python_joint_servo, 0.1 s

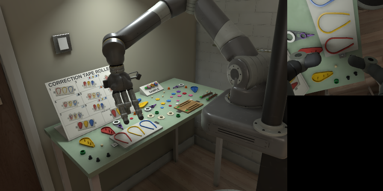R joints 29 49 73 111 -70 76 -112, 489 221 127, -7 2 -100, -91 40 7, 46, tips 0 -37 159, 30 123 158, 0 33 160, -30 123 158. Torso joints 674. Base. Camera -177 801 569, 63 -67 -39, -75 -66 -7
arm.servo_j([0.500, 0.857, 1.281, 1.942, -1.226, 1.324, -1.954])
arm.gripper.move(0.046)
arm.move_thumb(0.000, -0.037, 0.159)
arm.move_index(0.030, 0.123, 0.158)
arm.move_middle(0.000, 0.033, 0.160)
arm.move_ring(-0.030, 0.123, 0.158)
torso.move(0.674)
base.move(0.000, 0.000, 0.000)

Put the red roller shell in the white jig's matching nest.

arm.servo_j([0.403, 0.946, 1.213, 1.761, -1.289, 1.414, -2.266])
arm.gripper.move(0.048)
arm.move_thumb(0.000, -0.036, 0.158)
arm.move_index(0.030, 0.125, 0.157)
arm.move_middle(0.000, 0.034, 0.160)
arm.move_ring(-0.030, 0.125, 0.157)
